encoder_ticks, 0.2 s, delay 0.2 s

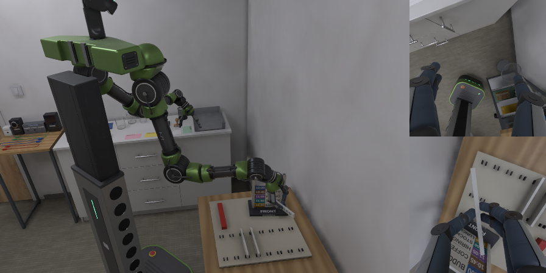R joints 62 4 97 28 -58 125, 353 -663 970, 6 -28 -96, -95 28 -15, 3, tips 0 -10 145, 12 9 146, -12 9 146. L joints 7 36 53 40 -76 100, 714 221 972, 7 -1 -100, 39 -92 3, 126, tips 0 75 145, 12 -74 147, -12 -74 147. Torso joints 774. Base. Camera -591 -1088 1870, 65 59 -47, 64 -76 -6
2754,2092,3156,2362,1384,3469,3,0,-10,145,12,9,146,-12,9,146,2122,2459,2653,2505,1183,3184,126,0,75,145,12,-74,147,-12,-74,147,774,0,0,2048

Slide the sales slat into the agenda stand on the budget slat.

2683,2095,3306,2474,1119,3244,0,0,4,138,12,-2,141,-12,-2,142,2122,2459,2653,2506,1183,3183,126,0,75,145,12,-74,147,-12,-74,147,774,0,0,2048
